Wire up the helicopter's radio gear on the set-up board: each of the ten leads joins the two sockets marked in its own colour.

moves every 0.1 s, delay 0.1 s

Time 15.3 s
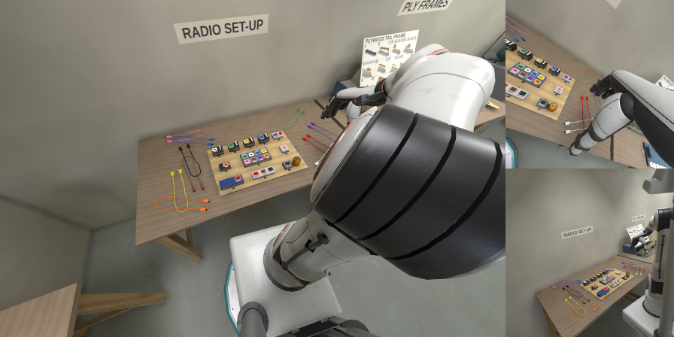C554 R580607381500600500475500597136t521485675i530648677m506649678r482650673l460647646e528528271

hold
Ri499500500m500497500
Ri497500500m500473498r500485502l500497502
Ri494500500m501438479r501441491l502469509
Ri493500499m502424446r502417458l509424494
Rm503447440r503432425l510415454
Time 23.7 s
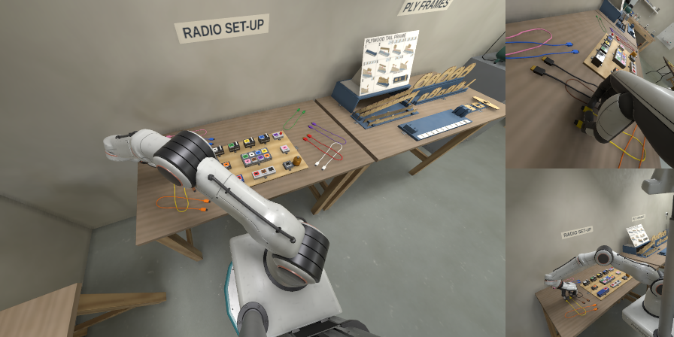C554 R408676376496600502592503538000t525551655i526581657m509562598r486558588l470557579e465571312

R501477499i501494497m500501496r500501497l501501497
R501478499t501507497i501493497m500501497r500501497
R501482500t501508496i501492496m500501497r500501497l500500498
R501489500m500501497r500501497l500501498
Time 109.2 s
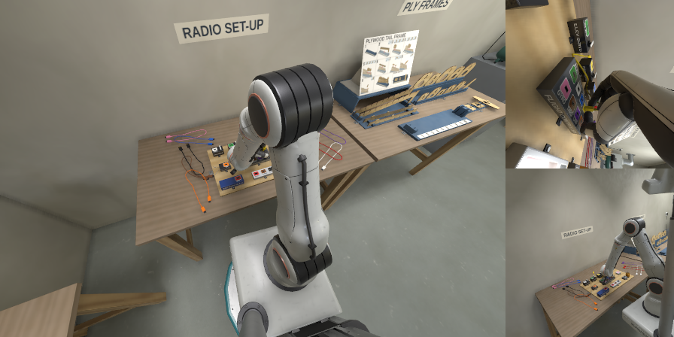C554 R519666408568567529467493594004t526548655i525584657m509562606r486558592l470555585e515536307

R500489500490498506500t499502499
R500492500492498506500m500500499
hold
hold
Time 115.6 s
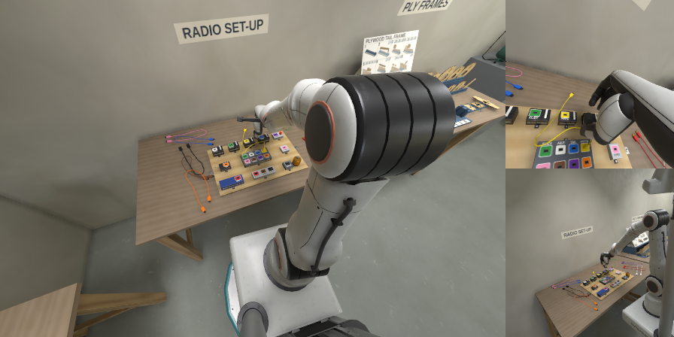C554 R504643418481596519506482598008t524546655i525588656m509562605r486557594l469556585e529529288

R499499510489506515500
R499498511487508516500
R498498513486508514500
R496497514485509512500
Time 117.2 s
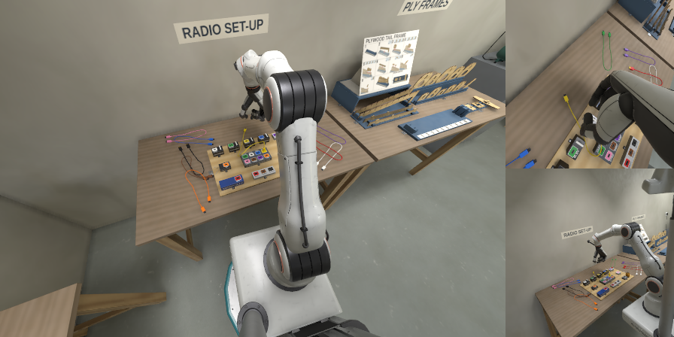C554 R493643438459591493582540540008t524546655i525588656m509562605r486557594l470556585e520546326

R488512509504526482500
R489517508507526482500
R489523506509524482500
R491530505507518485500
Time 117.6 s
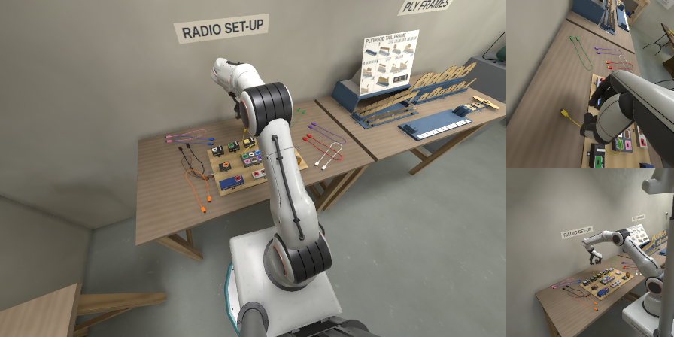C554 R490650444489598514599512500008t524546655i525588656m509562605r486557594l470556585e505560337

R492537504504512489500
R496536502501506494500
R499529500499501497500
R501516500
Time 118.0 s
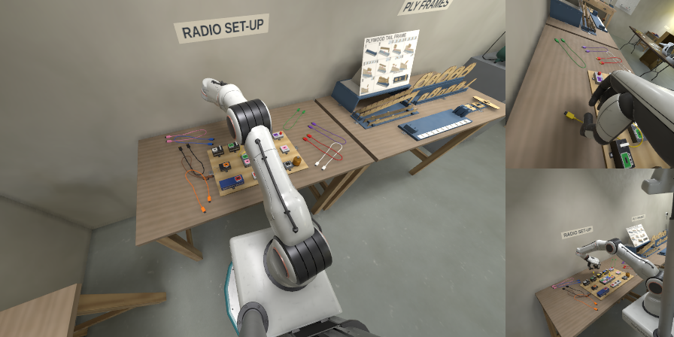C554 R489664445502598518599500488008t524546655i525588656m509562605r486557594l470556585e498571343

R501506500
hold
hold
R499504509500501500500
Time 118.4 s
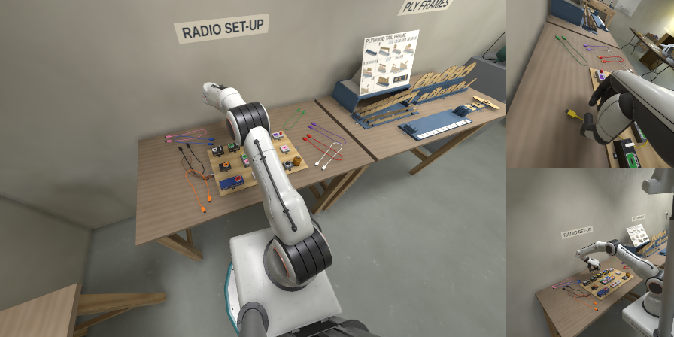C554 R489667446502598517599500489008t524546655i525588656m509562605r486557594l469556585e498574345

R497509518500503500500
R498515517500503500500
R499517511500502500500
R499517507
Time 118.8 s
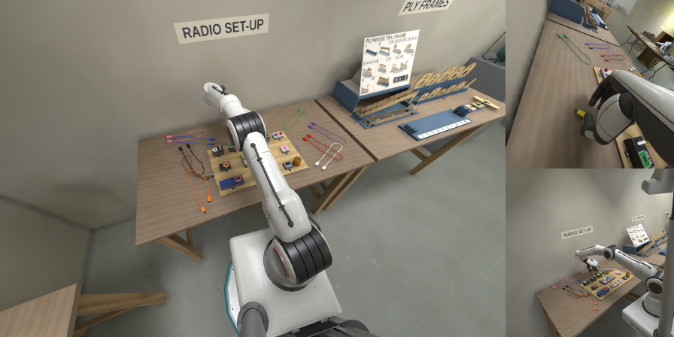C554 R488673452503599516599499485008t524546655i525588656m509562605r486557594l470556585e496588350

R499516505
R500513502501500501500
R501509500
R501504499
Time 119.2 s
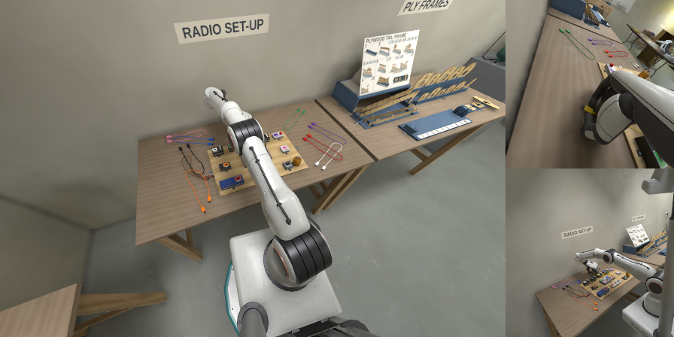C554 R487679454503599517599500485008t524546654i525588656m509562605r486557594l469556585e495593352

R501503499500500500500
hold
hold
Rt500504501i500496501
hold
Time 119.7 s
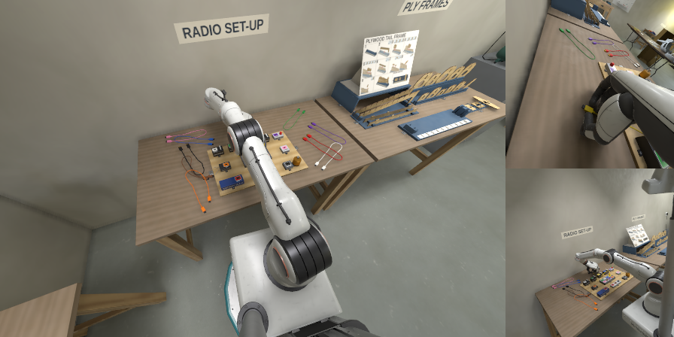C554 R487679454503598517599500485007t524546654i525588656m509562605r486557594l469556585e495593352

Ri500496501
Rt500502500i500495500
Rt500502500i500495500
Ri500499500
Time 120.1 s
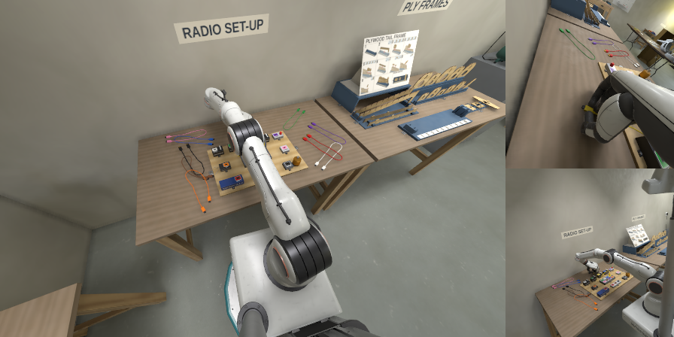C554 R487679454503598517599500485001t525550654i526584656m509562605r486557594l469556585e495593352

Rt500500499i500498499r500500499l501500499
Rt501503499i501496498m500500496r500500496l501500497
R501502499t500505498i501493497l501500496
Rt501506498m500500495r500500496l501501496
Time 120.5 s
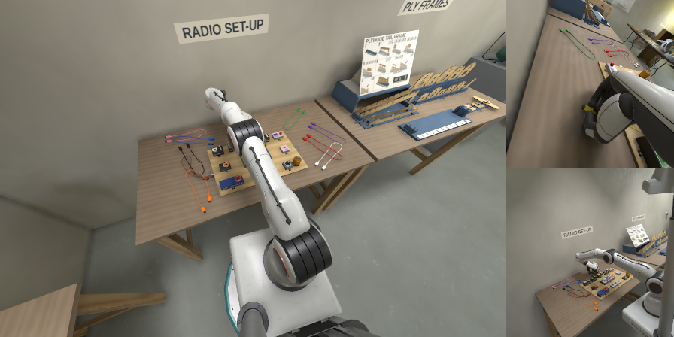C554 R487679454503599517599500485000t525551653i526582656m509562603r486557591l470556582e495593352

R501500499t501506498i501493498m500500495r500500496l501501496
R501498499r500500496
R501493499t501507498m500500496r500501496l500501497
R501488499i501493497m500500496r500501496l500501497
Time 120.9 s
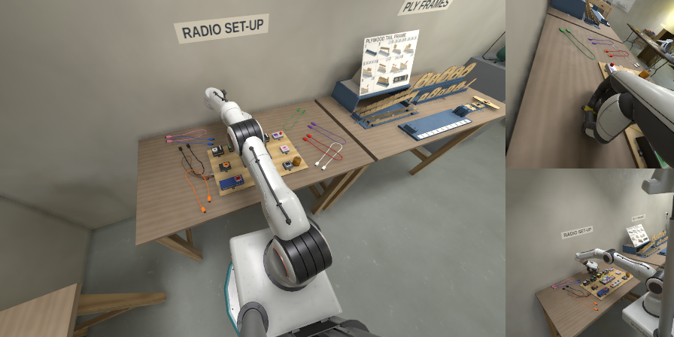C554 R487679454503599517599500485000t525551654i526581656m509562597r486557586l470557578e495593352

R501483499t501505498i501495498m500500496r500501496l500501497
R501480498t500503499i500497499m500500496r499501496l500501497
R500478499m500501497
R500478499m500502498r499502499
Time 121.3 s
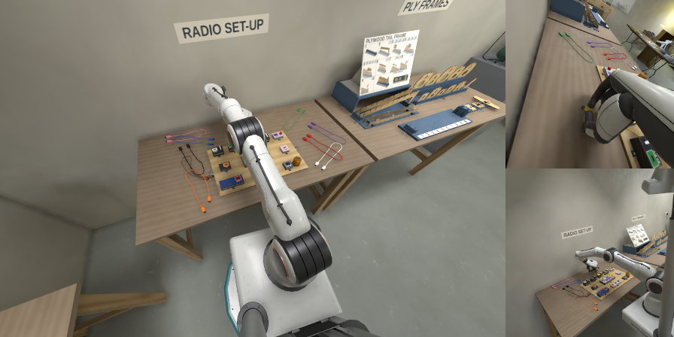C554 R487672454503599517599500485000t525551654i526581657m509562593r486558582l470558574e496590351

R501485499
hold
hold
R501499499
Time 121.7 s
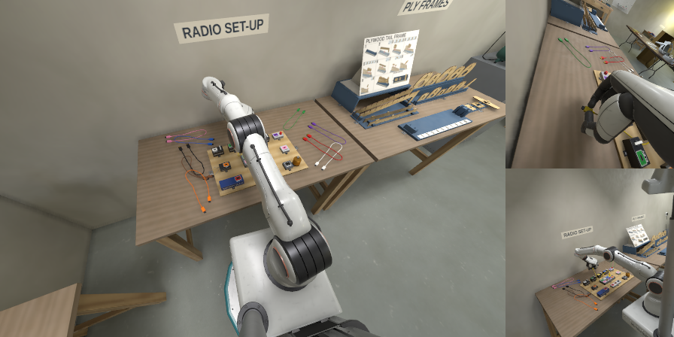C554 R487666454503599517599500485000t524551654i526581657m509564590r485560581l469559573e496588351

hold
hold
R500489495
R499479492500498500500
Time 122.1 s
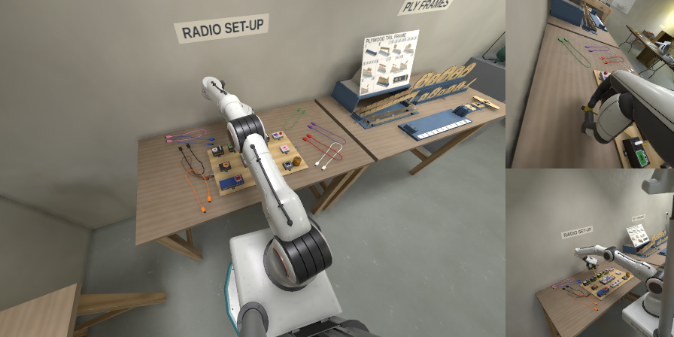C554 R487666454503599517599500485000t524551654i526581657m509564590r485560581l469559573e496587350

R498475491500492497500i501496498m500500501
R498479491500486494500t501504499
R498482493500483494500t501505498i501495497m500500499r500501499
R498483494499482494500t501506497l500500499
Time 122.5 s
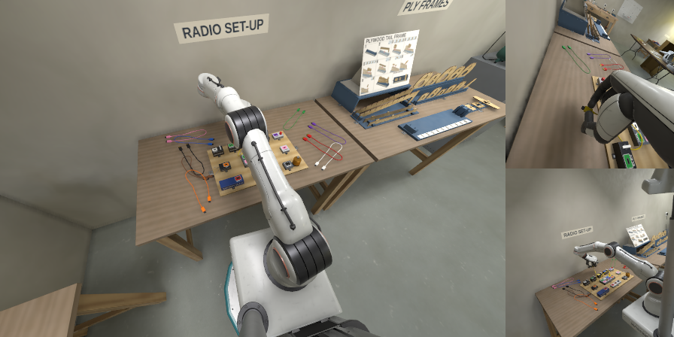C554 R486657451505598517600496497000t524551654i526581657m509564591r485560581l469559573e496576345

R499484493499481493500t501507497i501494497r500501498
R499484493500480494500i501493497m500500499
R498484493501479495500t501508497
R498485492501478494500i502492496
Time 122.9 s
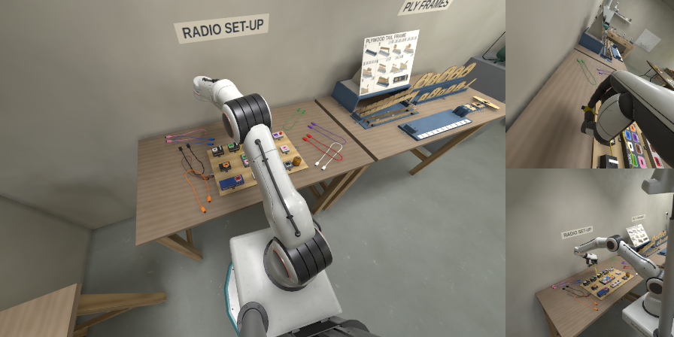C554 R485650448509598519594485530000t525551654i526581657m509564589r486561580l469559572e499559333

R499487491500478495500
R499487490500478496500
R499488489500477496500
R498489487500476496500
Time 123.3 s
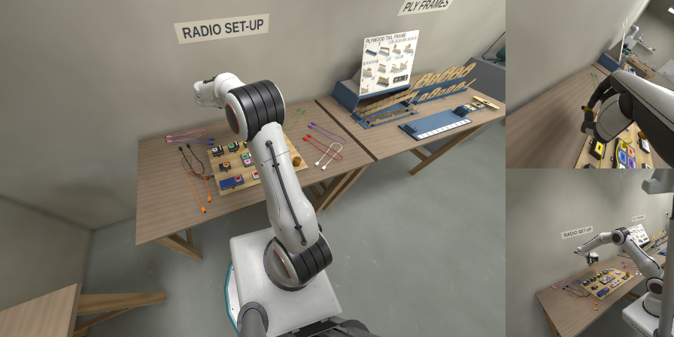C554 R484644445509597523577478560000t525551654i526581657m509564589r486561580l469559572e504547322

R498490486501475497500
R498492485501474497500
R498494484500474498500
R497496483500474498500
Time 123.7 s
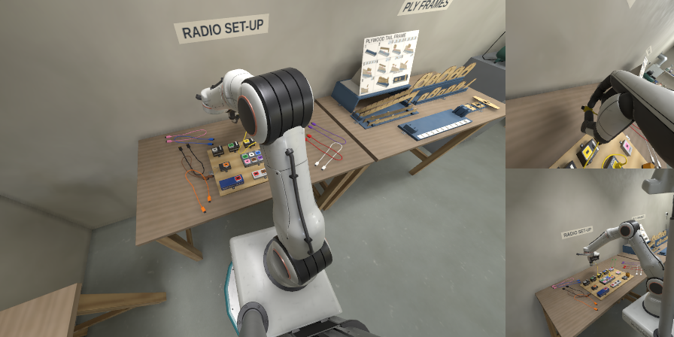C554 R483641440506596526551474582000t525551654i526581657m509564589r486561580l469559572e510540313

R498497483500475499500
R498498484499476499500
R498499484499476499500
R497500484499476500500
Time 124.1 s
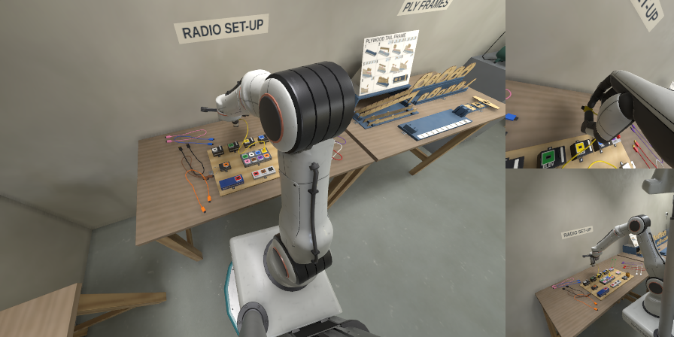C554 R480640432499596527510474596000t525551654i526581657m509564589r486561580l469559572e520533301

R498501484499477500500
R498502484499477500500
R498503484498477500500
R498504484498476500500
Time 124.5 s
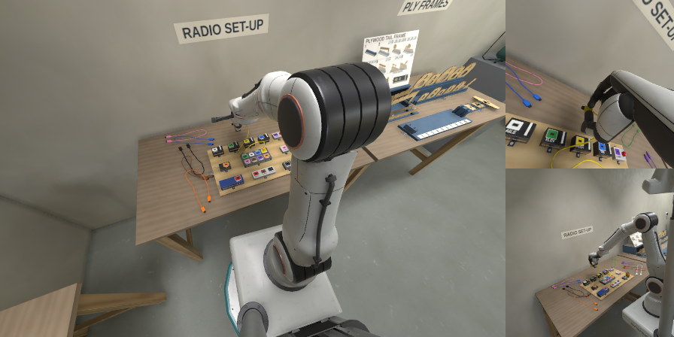C554 R478641425492597524479475594000t525551654i526581657m509564589r486561580l469559572e524531297

R497504483498476500500
R497505483497476499500
R496506483497475499500
R496506482496473499500
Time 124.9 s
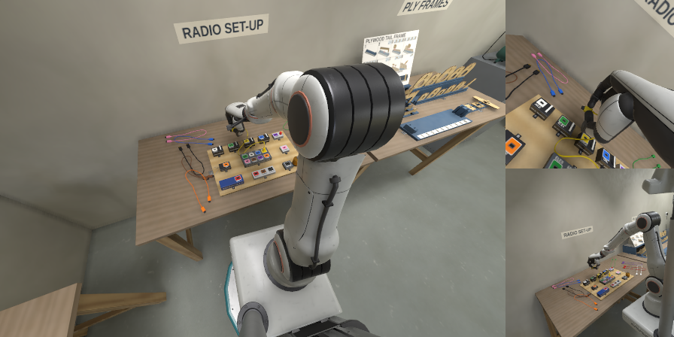C554 R476643417487598517445478581000t525551654i526581657m509564589r486561580l469559572e526531298

R495507479496472498500
R494508478496471497500
R493509476495470497500
R493510475495469496500
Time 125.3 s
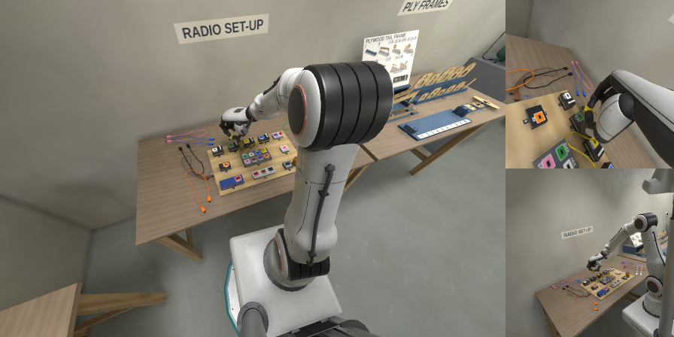C554 R473647407486599507416484551000t525551654i526581657m509564589r486561580l469559572e527533304

R492511473495469495500
R490512471494469495500
R489514469494469495500
R488518468493470495500
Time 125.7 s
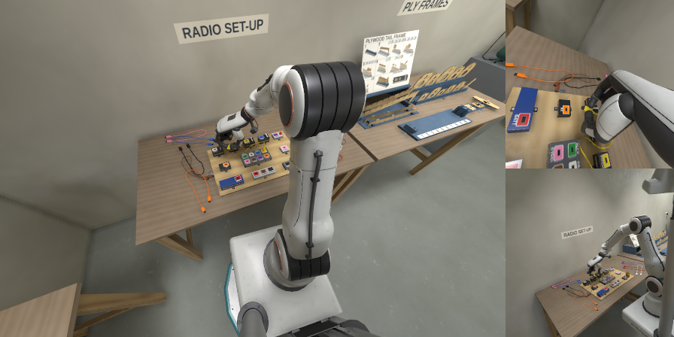C554 R470652393493600495400494507000t525551654i526581657m509564589r486561580l469559572e524537312

R488524468492474495500
R489528471491480495500
R492526478492489497500
R494520486494496499500
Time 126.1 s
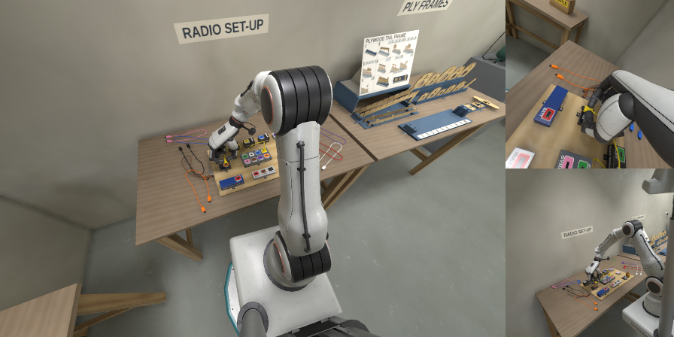C554 R466662378506599484405500469000t525551654i526581657m509564589r486561580l469559572e518543321

R498511493
R500503498499500500500t501507497i500493496
Rt501504499i500495498r500501499l500501500
Ri500496498r500501500l501500500
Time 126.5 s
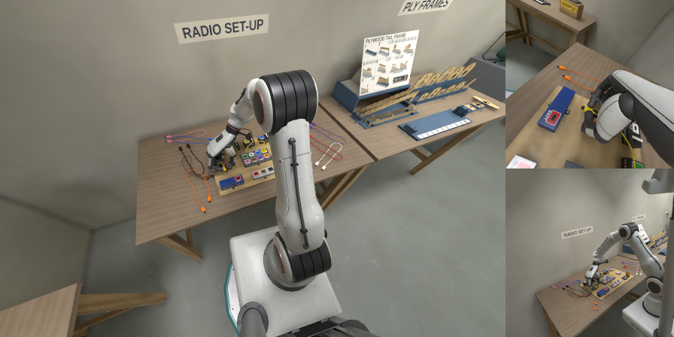C554 R465667374508597479406500465000t525551654i526581657m509564589r486561579l469559572e515546325

R500500500m500500501r500500501l501500501
R499505499t501504498i501497498m500500502r500499502l501499502
R499510498m500499503
R499511498t501503498r500499502l501499502
